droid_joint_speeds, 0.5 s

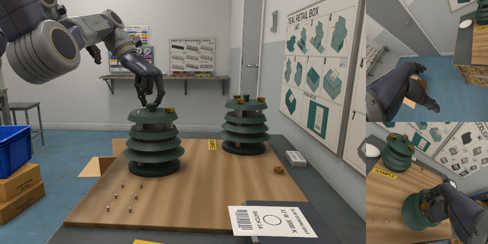R joints 20 25 -61 88 -16 -107 96, 463 -158 186, 1 0 -100, 46 -89 1, 17, tips 16 31 124, 25 63 126, 6 64 125, -10 43 56, -22 42 51. L joints 18 9 0 119 11 -92 -14, 436 273 289, 0 0 -100, -100 0 0, 96, tips 15 12 123, 21 -106 124, 4 -106 125, -13 -107 122, -28 -104 102. Torso joints 757. Base. Camera 67 -813 321, 60 76 -25, 79 -62 0

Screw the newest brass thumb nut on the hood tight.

[0.73, -0.28, -0.44, 0.35, -0.07, 0.62, -1.00, 0.77, -0.007, -0.033, 0.008, 0.003, 0.022, 0.005, 0.000, 0.015, 0.004, 0.000, 0.000, 0.000, 0.000, 0.000, 0.000, 0.00, -0.01, 0.00, 0.00, 0.00, 0.01, 0.00, 0.00, 0.000, 0.000, 0.000, 0.000, 0.000, 0.000, 0.000, 0.000, 0.000, 0.000, 0.000, 0.000, 0.000, 0.000, 0.000, 0.002, 0.000, 0.000, 0.000]
